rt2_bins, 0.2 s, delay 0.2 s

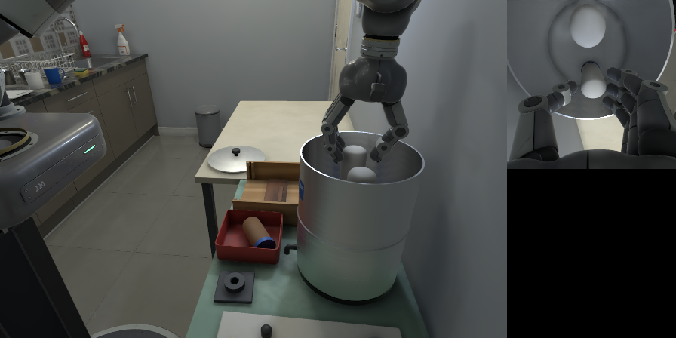R 657 209 275, -7 1 -100, -99 16 7, 52, tips 0 -38 175, 30 34 178, 0 37 178, -30 34 178. Base. Camera 537 -372 547, -13 86 -49, 99 13 -4

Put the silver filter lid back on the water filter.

0 124 131 151 128 128 156 171 128 128 128 128 127 128 128 128 128 128 127 128 128 128 128
